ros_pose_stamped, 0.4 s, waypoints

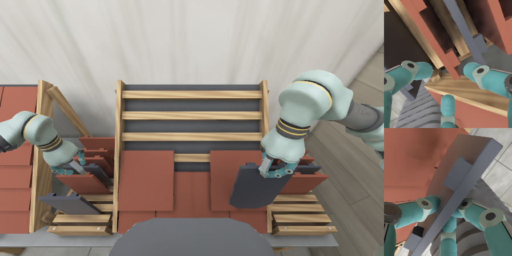R 322 -226 1171, -12 0 -99, -99 -1 12, 4, tips 0 -18 146, 4 4 146, -6 4 145. L 415 474 1033, 1 0 -100, 100 0 1, 42, tips 0 29 147, 25 -14 147, -25 -15 147. Base. Head 0 42. Camera 110 0 1539, 74 0 -67, 0 -100 0
right_pose: {position: {x: 0.3217, y: -0.2258, z: 1.1705}, orientation: {x: 0.708, y: -0.704, z: -0.041, w: 0.042}}
right_gripper: {position: 0.0044}
right_thumb: {thumb_x: 0.0000, thumb_y: -0.0177, thumb_z: 0.1459}
right_index: {index_x: 0.0042, index_y: 0.0041, index_z: 0.1457}
right_middle: {middle_x: -0.0057, middle_y: 0.0040, middle_z: 0.1450}
left_pose: {position: {x: 0.4147, y: 0.4739, z: 1.0326}, orientation: {x: 0.708, y: 0.706, z: 0.004, w: 0.006}}
left_gripper: {position: 0.0415}
left_thumb: {thumb_x: 0.0000, thumb_y: 0.0287, thumb_z: 0.1468}
left_index: {index_x: 0.0247, index_y: -0.0142, index_z: 0.1469}
left_middle: {middle_x: -0.0252, middle_y: -0.0145, middle_z: 0.1469}
base: {forward: 0.0000, left: 0.0000, turn_left: 0.000}
head: {pan: 0.002, tilt: 0.734}

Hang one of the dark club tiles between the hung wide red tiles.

right_pose: {position: {x: 0.3509, y: -0.0431, z: 1.1635}, orientation: {x: 0.704, y: -0.703, z: -0.068, w: 0.067}}
right_gripper: {position: 0.0282}
right_thumb: {thumb_x: 0.0000, thumb_y: 0.0093, thumb_z: 0.1296}
right_index: {index_x: -0.0256, index_y: -0.0142, index_z: 0.1162}
right_middle: {middle_x: 0.0235, middle_y: -0.0136, middle_z: 0.1176}
left_pose: {position: {x: 0.4073, y: 0.5207, z: 1.0078}, orientation: {x: 0.708, y: 0.706, z: 0.000, w: 0.003}}
left_gripper: {position: 0.0412}
left_thumb: {thumb_x: 0.0000, thumb_y: 0.0293, thumb_z: 0.1466}
left_index: {index_x: 0.0252, index_y: -0.0143, index_z: 0.1468}
left_middle: {middle_x: -0.0253, middle_y: -0.0144, middle_z: 0.1470}
base: {forward: 0.0001, left: 0.0000, turn_left: 0.000}
head: {pan: 0.003, tilt: 0.734}
